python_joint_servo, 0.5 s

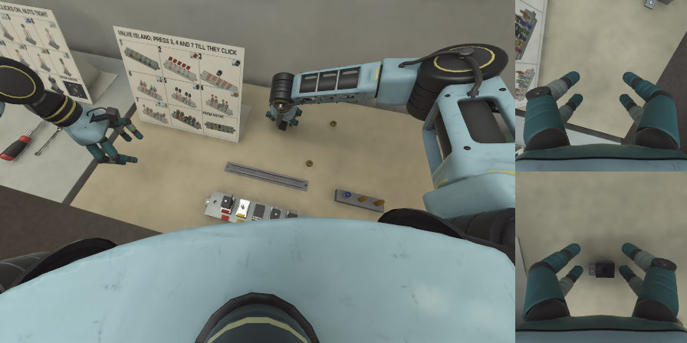R joints 89 28 -113 92 -119 69 11, 557 -148 44, 38 -20 -90, -45 -89 0, 55, tips 19 -36 131, 19 36 131, -19 36 131, -19 -36 131. L joints 103 87 -104 119 101 -82 31, 388 321 165, 0 -22 -98, -100 2 0, 58, tips 19 37 131, 19 -37 131, -19 -36 131, -19 37 131. Torso joints 716. Base. Camera 112 -4 572, 39 -4 -92, -9 -100 0
right.servo_j([1.545, 0.497, -1.969, 1.601, -2.084, 1.210, 0.197])
right.gripper.move(0.055)
right.move_thumb(0.019, -0.036, 0.131)
right.move_index(0.019, 0.036, 0.131)
right.move_middle(-0.019, 0.036, 0.131)
right.move_ring(-0.019, -0.036, 0.131)
left.servo_j([1.797, 1.512, -1.810, 2.083, 1.759, -1.435, 0.534])
left.gripper.move(0.058)
left.move_thumb(0.019, 0.037, 0.131)
left.move_index(0.019, -0.037, 0.131)
left.move_middle(-0.019, -0.036, 0.131)
left.move_ring(-0.019, 0.037, 0.131)
torso.move(0.716)
base.move(0.000, 0.000, 0.000)

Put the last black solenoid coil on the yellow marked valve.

right.servo_j([1.525, 0.488, -1.981, 1.584, -2.102, 1.189, 0.207])
right.move_middle(-0.019, 0.035, 0.131)
right.move_ring(-0.019, -0.037, 0.131)
left.servo_j([1.799, 1.512, -1.808, 2.083, 1.761, -1.439, 0.534])
torso.move(0.714)
